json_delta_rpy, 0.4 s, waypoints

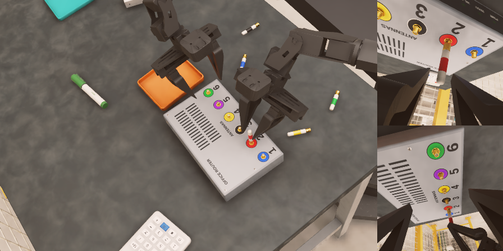R 520 -143 113, -5 53 -85, -100 -7 1, 66. L 509 -5 100, 69 14 -71, -21 98 0, 25. Camera 708 358 916, -11 -48 -87, -83 53 -18

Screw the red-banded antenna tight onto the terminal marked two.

{"right": {"position": {"x": 0.0, "y": 0.3, "z": 0.8}, "rotation": {"roll": 0.2, "pitch": -0.2, "yaw": 0.2}}, "left": {"position": {"x": 0.0, "y": -0.2, "z": -0.3}, "rotation": {"roll": 0.4, "pitch": -0.2, "yaw": -2.7}, "grip": 0.05}}
